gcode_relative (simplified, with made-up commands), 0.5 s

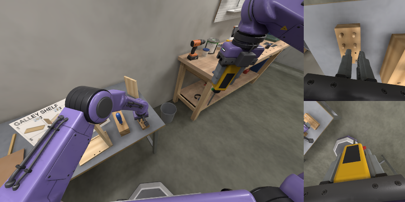R 432 -291 520, 1 0 -100, -12 -99 0, 46. L 566 40 84, 20 5 -98, -21 98 0, 16. Base. Camera 129 -6 761, 67 -5 -74, -8 -100 0

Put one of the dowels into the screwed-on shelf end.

T1 G91 G1 X0.0 Y0.0 Z0.0 A0.0 B0.0 C0.0 S36.2
T2 G91 G1 X2.3 Y0.8 Z-27.1
